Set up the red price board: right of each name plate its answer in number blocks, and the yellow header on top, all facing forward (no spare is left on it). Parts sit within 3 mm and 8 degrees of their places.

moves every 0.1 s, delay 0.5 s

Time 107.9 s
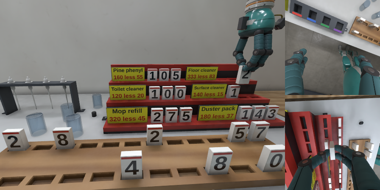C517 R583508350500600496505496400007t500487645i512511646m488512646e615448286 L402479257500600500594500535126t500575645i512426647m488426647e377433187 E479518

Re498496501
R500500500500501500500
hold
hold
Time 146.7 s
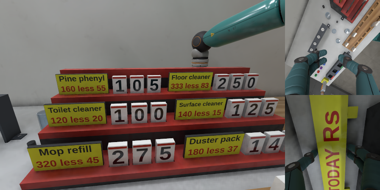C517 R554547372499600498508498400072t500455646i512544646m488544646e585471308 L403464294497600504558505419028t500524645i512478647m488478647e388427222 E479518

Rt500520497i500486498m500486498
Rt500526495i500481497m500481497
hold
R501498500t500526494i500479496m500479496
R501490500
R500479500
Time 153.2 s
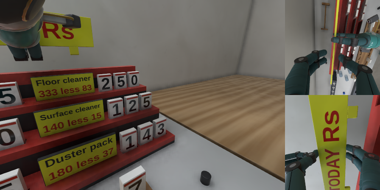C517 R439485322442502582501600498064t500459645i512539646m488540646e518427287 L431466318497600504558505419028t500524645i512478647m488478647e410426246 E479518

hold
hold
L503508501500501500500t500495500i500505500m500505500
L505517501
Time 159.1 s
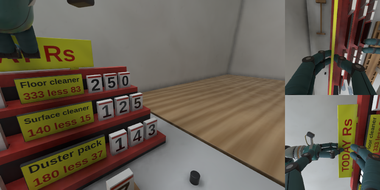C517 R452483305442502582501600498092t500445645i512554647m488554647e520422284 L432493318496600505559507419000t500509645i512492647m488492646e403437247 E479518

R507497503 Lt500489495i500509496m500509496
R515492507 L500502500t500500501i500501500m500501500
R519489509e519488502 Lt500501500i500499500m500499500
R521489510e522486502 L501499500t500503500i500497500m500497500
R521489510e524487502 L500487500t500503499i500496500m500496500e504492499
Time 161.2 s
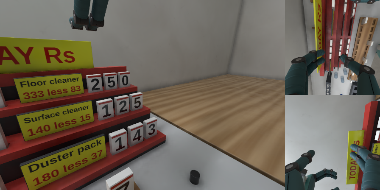C517 R473471314442502582501600498092t500445645i512554647m488554647e542407283 L434473298496600506559507419039t500529645i512472647m488473647e396425232 E479518

hold
hold
hold
hold
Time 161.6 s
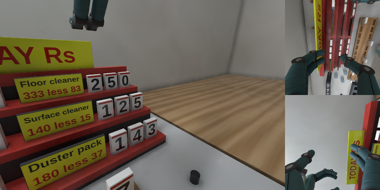C517 R473471314442502582501600498092t500445645i512554647m488554647e542407283 L434473298496600505559507419039t500529645i512472647m488473647e397425232 E479518

hold
hold
hold
hold
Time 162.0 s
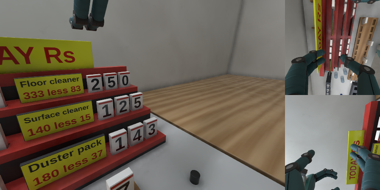C517 R473471314442502582501600498092t500445645i512554647m488554647e542407283 L434473298496600505559507419039t500529645i512472647m488472647e396425232 E479518

hold
hold
hold
hold
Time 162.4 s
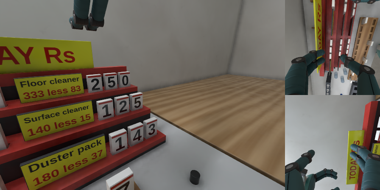C517 R473471314442502582501600498092t500445645i512554647m488554647e542407283 L434473298496600505559507419039t500529645i512472647m488473647e396425232 E479518

done
